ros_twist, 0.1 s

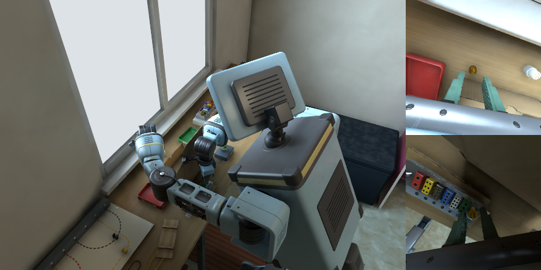R 407 13 841, 1 1 -100, 79 -62 0, 25. L 649 84 849, -1 0 -100, 20 -98 0, 34. Base. Camera -113 770 1941, 43 -61 -67, -82 -57 -1

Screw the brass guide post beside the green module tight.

right_twist: {linear: {x: 0.004, y: 0.008, z: 0.008}, angular: {x: -0.02, y: 0.00, z: 1.82}}
right_gripper: {position: 0.025}
left_twist: {linear: {x: 0.000, y: 0.000, z: 0.000}, angular: {x: 0.00, y: 0.00, z: 0.00}}
left_gripper: {position: 0.034}
cmd_vel: {linear: {x: 0.000, y: 0.000}, angular: {z: 0.00}}
